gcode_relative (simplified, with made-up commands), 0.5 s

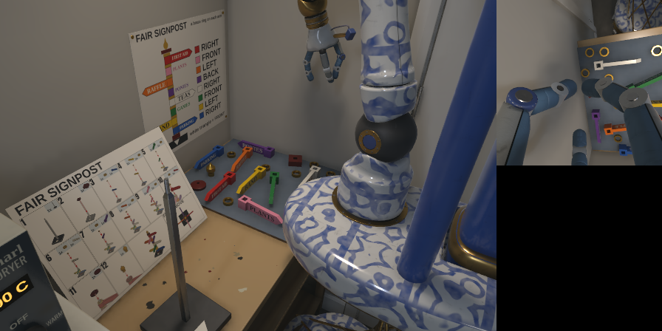R 290 -314 371, -29 -19 -94, 60 73 -33, 46, tips 0 -12 147, 10 6 146, -60 35 147. Base. Camera -40 668 715, 44 -71 -54, -85 -53 1

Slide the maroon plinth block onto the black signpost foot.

G91 G1 X81.4 Y0.7 Z-122.1 A-12.8 B-3.9 C-27.7 S45.5
